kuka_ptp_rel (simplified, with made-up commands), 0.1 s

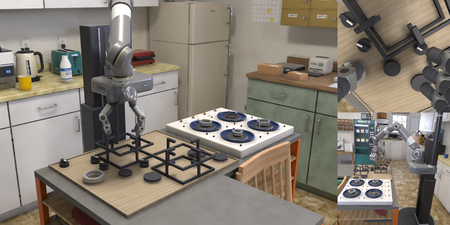R joints 30 38 -8 86 -12 67 -114, 558 -360 167, 0 1 -100, 57 82 1, 88, tips 0 -57 176, 30 55 178, 0 54 178, -30 55 178. Torso joints 809. Base. Camera 1625 -1164 645, -68 67 -30, 70 71 0

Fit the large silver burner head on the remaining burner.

PTP_REL {A1 0.67, A2 3.24, A3 -1.97, A4 -4.69, A5 1.03, A6 2.66, A7 -1.73}
GRIP(88.8)
SET_torso({t1 1.0})
